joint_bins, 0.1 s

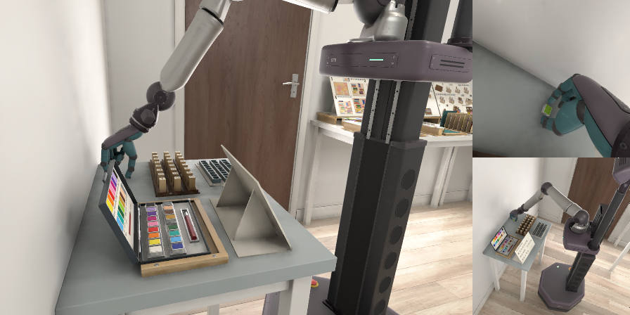R joints 37 84 10 65 -16 -4 -2, 629 -297 18, 0 0 -100, 94 -34 0, 16, tips 15 25 124, 15 68 126, 6 44 74, -10 40 66, -22 39 59. Torso joints 849. Base. Camera 774 505 300, -52 -81 -28, -85 53 5

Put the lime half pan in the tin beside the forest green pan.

128 128 128 128 128 128 128 39 128 130 128 128 126 128 128 128 128 128 128 128 128 128 128 128 128 128 128
